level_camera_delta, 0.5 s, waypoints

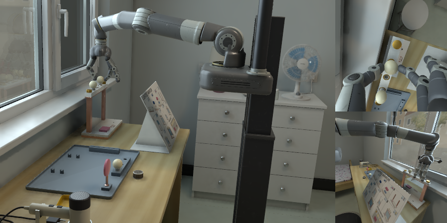R -344 372 2138, 0 100 1, 100 0 10, 34, tips 0 -29 175, 30 94 177, 0 28 178, -30 94 176. Base. Camera 653, 1 25 97, 100 -5 0

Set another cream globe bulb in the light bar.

R500502499500615500485t500507498i500500500m500489497r500500500 B500500500
